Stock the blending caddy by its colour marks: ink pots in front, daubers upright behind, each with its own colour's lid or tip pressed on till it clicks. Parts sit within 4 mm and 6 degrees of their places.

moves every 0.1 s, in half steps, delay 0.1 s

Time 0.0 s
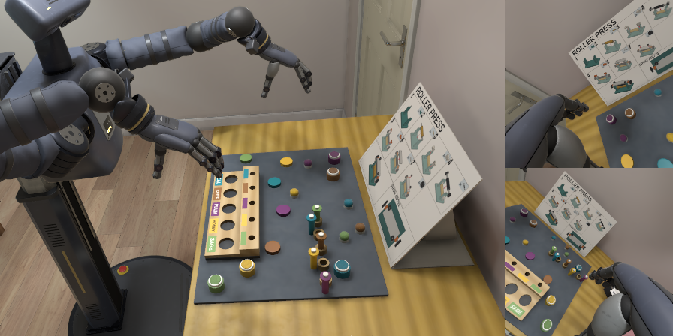C538 R457628415500600500600500510096t515488623i521606624m504606625r487607622l472604602e362588375 L511642513500600500400500490096t515512623i521394624m504394625r487393622l472396602e450623577

hold
B502500494
B506500480
L501500497 B512500462
R501502496 B516499448
B519499440
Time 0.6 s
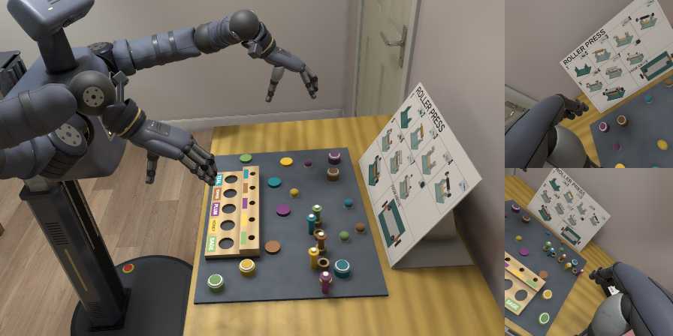C538 R453628406500600500600500500096t515488623i521606624m504606625r487607622l472604602e354588375 L516641498500600500400500500096t515512623i521394624m504394625r487393622l472396602e463623567

L500500496 B519499440
B517499446
B513499458
B508500477
R499498503 L499500506
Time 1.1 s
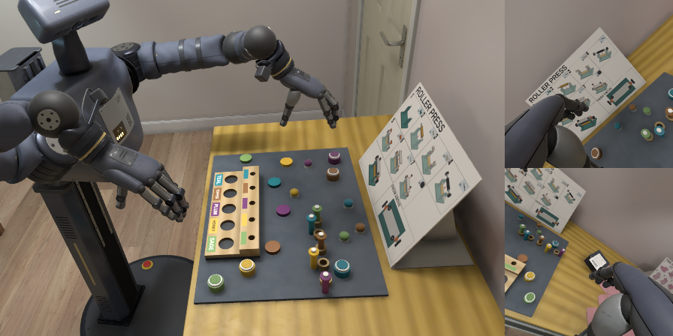C538 R443628390500600500598500482096t515488623i521606624m504606625r487607622l472604602e340588378 L522642469500600500402500518096t515512623i521394624m504394625r487393622l472396602e481623547

R501498504 L500500507
hold
hold
hold
hold
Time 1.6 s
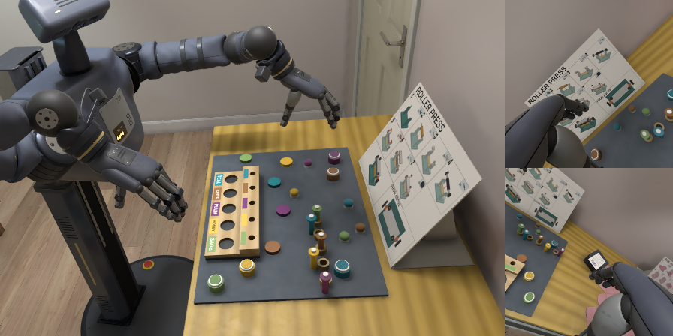C538 R443628391500600500598500482096t515488623i521606624m504606625r487607622l472604602e341588378 L522642470500600500402500518096t515512623i521394624m504394625r487393622l472396602e481623548

Lr500501500
Li501500500m501500500r500518501l500505503
Li502500500r501548490l503533506
Li502500500m502500500r502562461l507560489
Lr502544449l507557460
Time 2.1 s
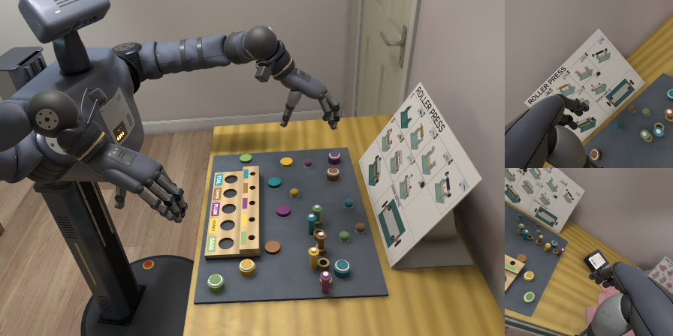C538 R443628391500600500598500483096t515488623i521606624m504606625r487607622l472604602e341588378 L522642470500600500402500518096t515512623i523395624m505394625r488442610l476431608e481623548

Lr501518458l502530455
Ll501505469
Lr501500494
Lr501500498l501500496
Rr500499500 Lr500500498
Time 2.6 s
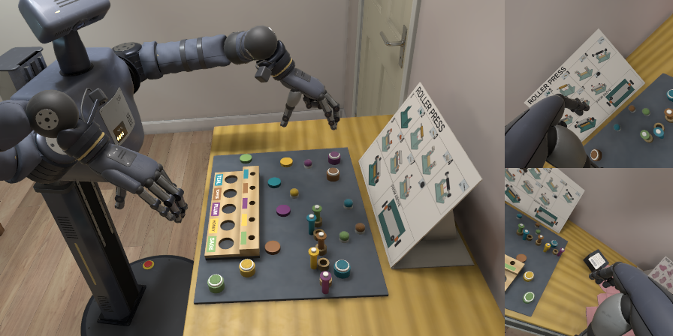C538 R443628391500600500598500482096t515488623i521606624m504606625r487607622l472604602e341588378 L522642470500600500402500518096t515512623i523394624m506394625r490460567l479461560e481623548

Ri501500500m501500500r500482501l500495503
Ri502500500r501452490l503467506
Ri502500500m502500500r502438461l507440489
Rr502456449l507443460
Rl502471455
Rr501498481
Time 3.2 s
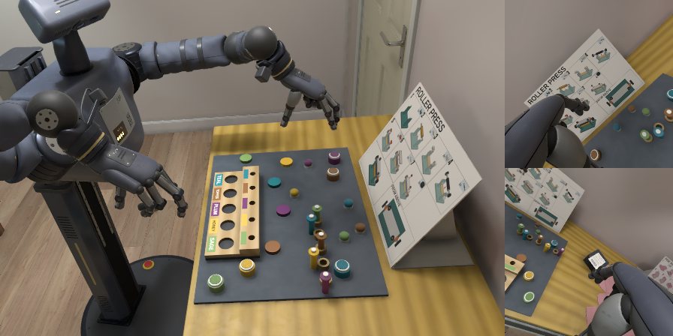C538 R443628391500600500598500482096t515488623i523606624m506606625r489541579l478539580e341588378 L522642470500600500402500518096t515512623i523394624m506394625r490460566l479461560e481623548

Rl501501489
Rr500500495l501500495 L501500502t500497501i501506501m500503500
L504506507500502500500t500489501i501515501m500512500
L509518513500504500500t500488501i500514501m500512500
L516536525500508500500t500488500i500511500m500512500
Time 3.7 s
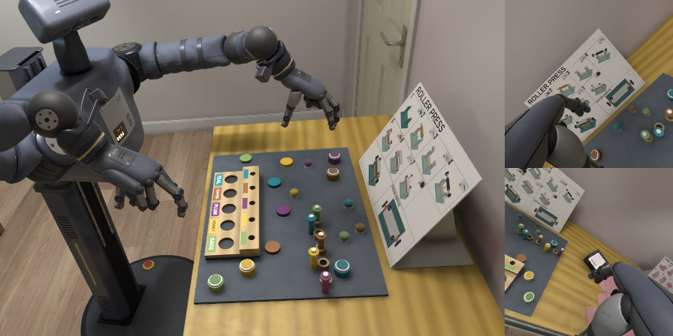C538 R443628391500600500598500482096t515488623i523606624m506606625r490540566l479539560e341588378 L522643471500600500402500519087t515505625i524406626m506401625r490460566l479461560e481625550

L524552537500510500500t500489500i500511500m500512500
L531566547500514500500t500487500i500511500m500512500
L534576552500516500500t500488500i500505500m500512500
L536580555498516501500t500495500i500505500m500505500
L535582553500516500500t500497500i500503500m500504500
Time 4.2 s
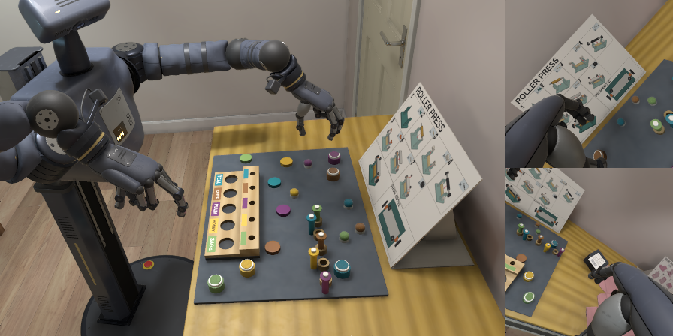C538 R443628391500600500598500482096t515488623i523606624m506606625r490540566l479539559e341588378 L530660482500600501405500531053t515487624i524419626m506420625r490460566l479461560e480637564

L534584552500516500500t500497500e484538551
L532584548500516500500t501481497i499509499m500510498r500499498l500499498
L531586547499514498500t500496500i500502500m500502500r500499500l500499500
L530588542499512498500t500503500i500498500m500499500
L524582537500510500500t499509501r500500501l500500501
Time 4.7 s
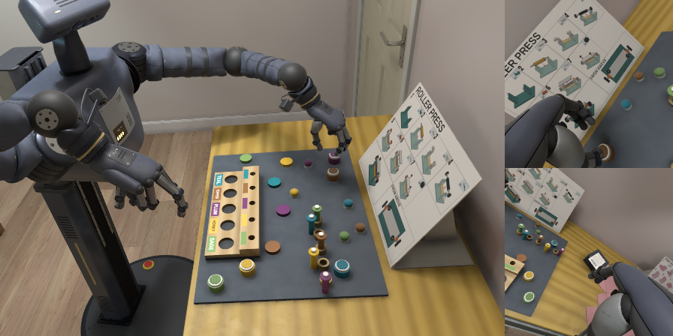C538 R443628391500600500598500482096t515488623i523606624m506606625r490540566l479539559e341588378 L539683496500600500410500544036t516477624i523426625m506426625r490460565l479461559e475648575

L518574527500508500500
L510554515m500499500
L504534507500502500500
L501516502
hold
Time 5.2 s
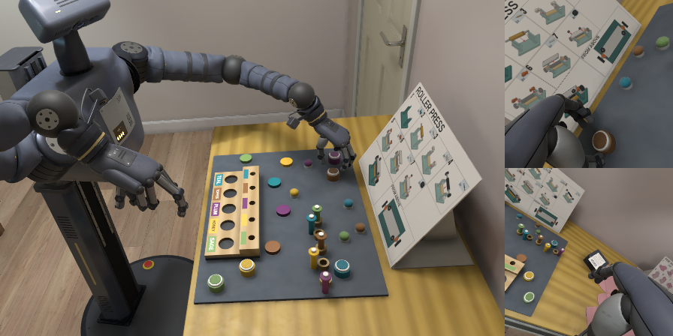C538 R443628391500600500598500482096t515488623i523606624m506606625r490540566l479539559e341588378 L543698501500600500413500549047t515484624i524422625m506422625r490460566l478461560e473654577

hold
hold
hold
L497504499
L496510498
L499520498
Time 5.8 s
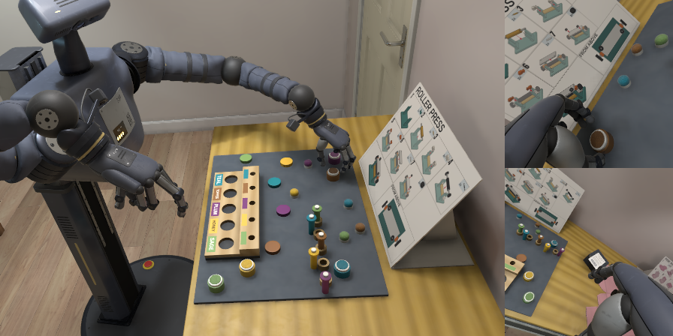C538 R443628391500600500598500482096t515488623i523606624m506606625r490540566l479539559e341588378 L542700501500600500413500549047t515484624i524422625m506422625r490460566l478461560e472654577

L500524500
L500522500e498502501
L500516500
hold
hold
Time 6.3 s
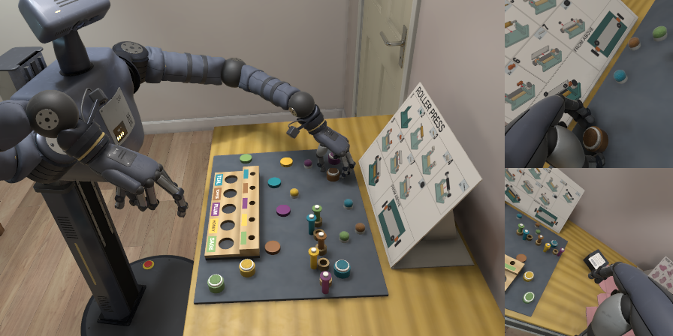C538 R443628391500600500598500482096t515488623i523606624m506606625r490540566l479539559e341588378 L542704501500600500413500549047t515484624i524422625m506422625r490460566l478461560e472655576

hold
Re504516488
Re512540468
Re521558455 L500500500
Re528564455
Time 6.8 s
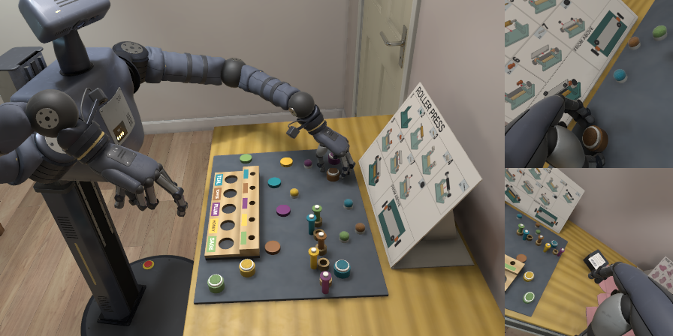C538 R443628391500600500598500483096t515488623i523606624m506606625r490540566l479539559e343595372 L542704501500600500413500549047t515484624i524422625m506422625r490460566l478461560e472655576

Re532566457
Re537564461
Re539562465
Re544562469
Re543556474
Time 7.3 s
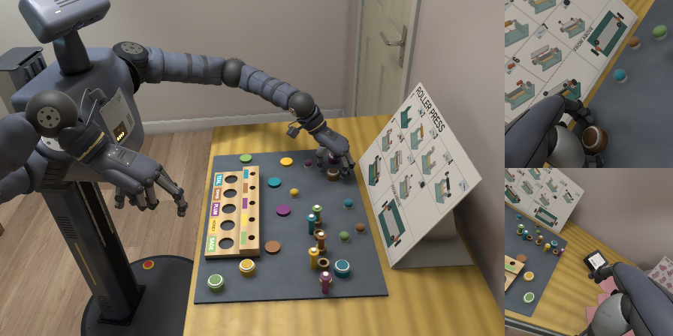C538 R443628391500600500598500482096t515488623i523606624m506606625r490540566l479539559e353613362 L542704501500600500413500549047t515484624i524422625m506422625r490460566l478461560e472656576

Rt500503501i500494501m500497500e539550479 Lt500496500i500504500m500503500
R507504503t500511501i500485501m500488500 Lt500488500i500512500m500511500
R515510505t500512501i501486501m500488500 Lt500488500i500512500m500512500
R529518507500498500500t500512500i501489500m500488500 Lt500499500i500501500m500501500
R544528512500496500500t500511500i500489500m500488500e578556484 Lt501493498i499502499m500501499r500500499l501500499
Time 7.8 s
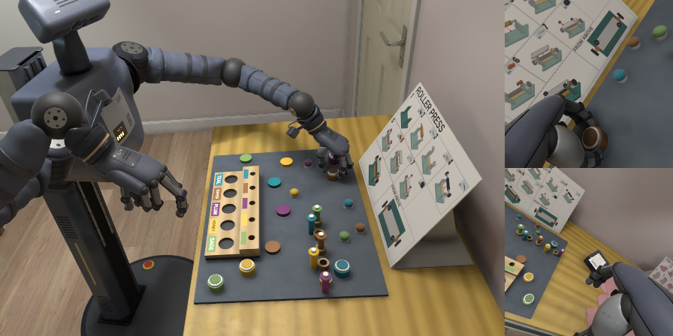C538 R447630392500600500599500483076t515500624i524590626m506594625r490540566l479539559e365623358 L542704501500600500413500549033t515478625i524430626m506430626r490460566l478461560e472656576

R560538515500494500500t500513500i500489500m500488500e597566487 Lt502484496i499506498m500504498r500500497l501500497
R573544517500494500500t500512500i500495500m500488500 Lt502480495i499509498m500508497
R574546518500494500500t500505500i500495500m500495500 Lt501483496r500500497l501500497
R575548520500492500500t500503500i500497500m500496500 Lt501481495i499511497m500510497r500500497l501500498
R575548520499492498500i500499500m500499500 L496492501l501500498
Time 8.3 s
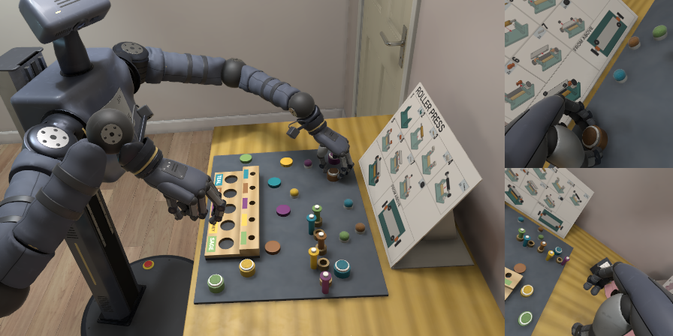C538 R466642396500600501599501489051t515513624i524578626m506580625r490540566l479539559e389639358 L542704501500600500413500549031t515475624i524430625m506429625r490460562l479460556e472656577

R574548518499494498500t500508499i500497499m500495499r500500499l500500499 L490482499500502500500r500500497l500500498
R574550518499494498500t500501500i500498500m500499500r501500500l501500500 L472472494500510500500l500500498
R573550519499494498500t500501500i500499500r500500501 L449468488500516500500
R573550519500494500500t500498500i500501500r500500501l500500501 L427468483500522500500r500499497l500499498
R571550518500494500500t500499500 L411470482498526501500
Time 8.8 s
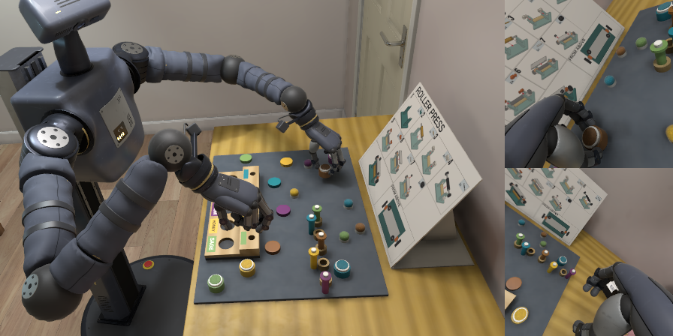C538 R486656401499600501600501495046t515517624i524577625m506578625r490540566l479539560e405649363 L531698498500600500419500558031t515476624i524430625m506430625r490460559l479460553e471654582

R573550517499494498500 L406474481498528501500
R574550518499494498500e548536533 L403478480500530500500r500499499l500499499e489490527
R573552519499494498500e546534537 L403482480501530502500e492490524
R571554518499494498500 L403484480501528502500e492496517
R570552516501494497500 L402486478499530503500r499499499e495496511
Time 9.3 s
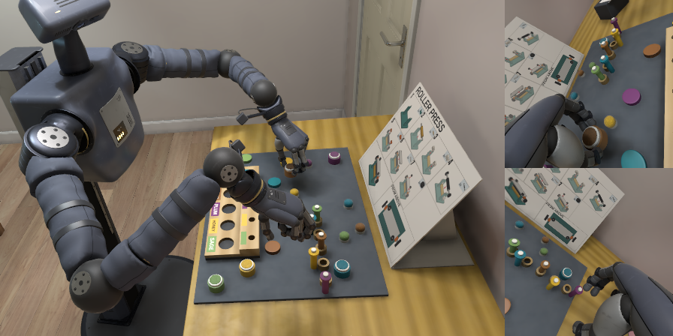C538 R507670407499600500600501501046t515516624i524577625m506578625r490540566l478539560e419657373 L505692493501600500437500578031t515476624i524430625m506430625r490459557l478459551e468653589

R570552516501494497500 L403488480499530503500
R570554516499494498500 L403490480500530500500
R569556514500494500500 L403494480500530500500
R566558514502494499500 L403498480499528503500
R562562514501496497500 L405506479499528503500
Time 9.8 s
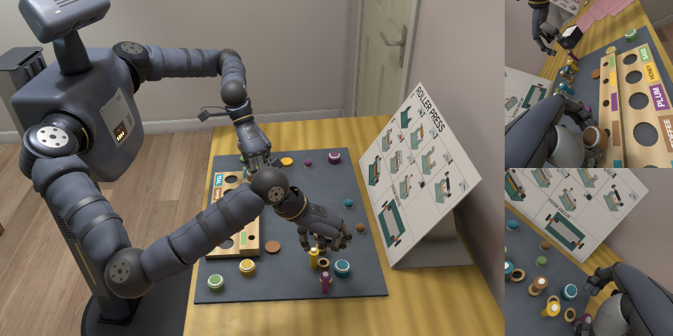C538 R526686411499600500600501508046t515516624i524577625m506578625r490540566l478539560e430662383 L478690487500600500461500592031t515476624i524430625m506430625r490458556l478458551e467653589

R551556512499496498500 L424522483500522500500
R539550508 L452538489500514500500
R524536503 L478538495
R510524501501500497500 L493528500
R502512499 L498514501500502500500
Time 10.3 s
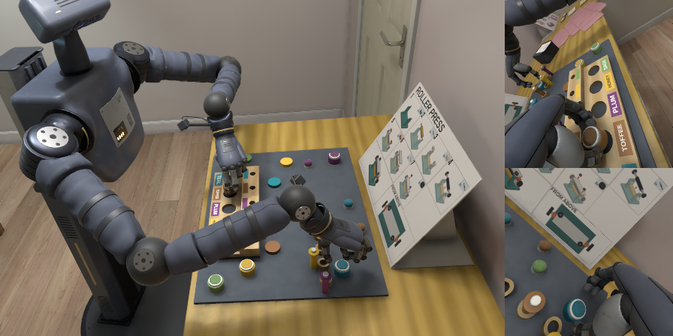C538 R535698414500600500600500510046t515516624i524577625m506578625r490540566l478539560e435665390 L466697485500600500472500596031t515476624i524430625m506430625r490458556l478458551e465659588

hold
L500502500
hold
hold
R499502498 L500502500
R499504498 L497504499
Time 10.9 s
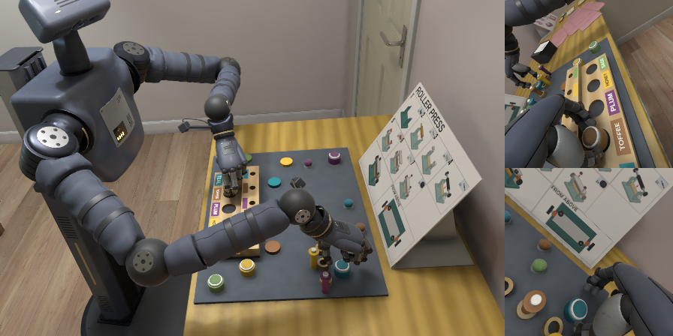C538 R535699413500600500600500510046t515516624i524577625m506578625r490540566l479539560e435665390 L466698485500600500473500596031t515476624i524430625m506430625r490458556l478458551e465659588

R499508498 L497506499
R500510500 L500506500
R500512500 L500504500
R498512501 L500504500
R498512501 L500506500
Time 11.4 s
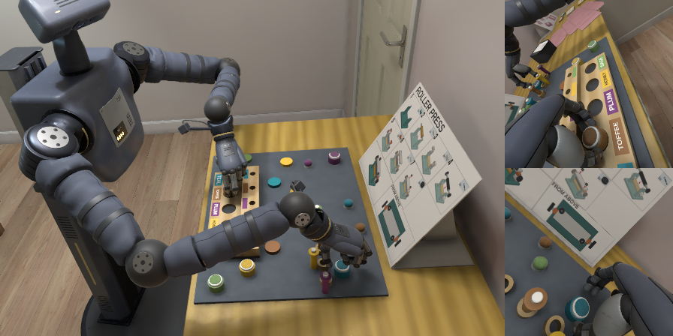C538 R535701413500600500600500510046t515516624i524577625m506578625r490540566l478539560e434666391 L466700485500600500473500596031t515476624i524430625m506430625r490458556l478458551e465660588

R500510500 L500506500
R500510500 L500506500
R500510500 L500506500
R500508500 L500508500
R500504500
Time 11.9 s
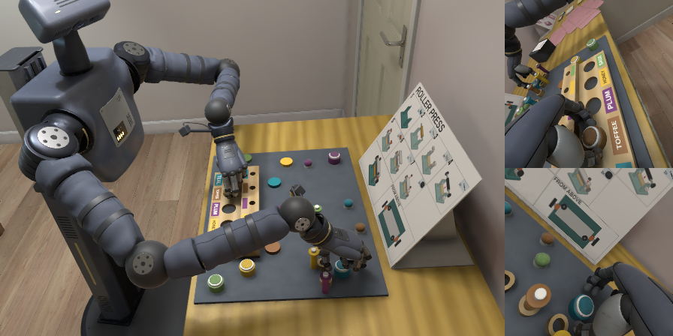C538 R535704413500600500600500510046t515516624i524577625m506578625r490540566l478539560e434667391 L466701485500600500473500596031t515476624i524430625m506430625r490458556l478458551e464661588

L498504501
hold
R500500500
Rt500502500i500499500m500498500 Lt502482495i498509498m500508497r500499500
Rt500510500i500490500m500490500 Lt501492498i499504499m500504499
Rt500512500i500489500m500488500 L500502500t500501500i500499500m500499500r500501500
Rt500508500i500492500m500492500 Lt500502500i500498500m500498500r500501500
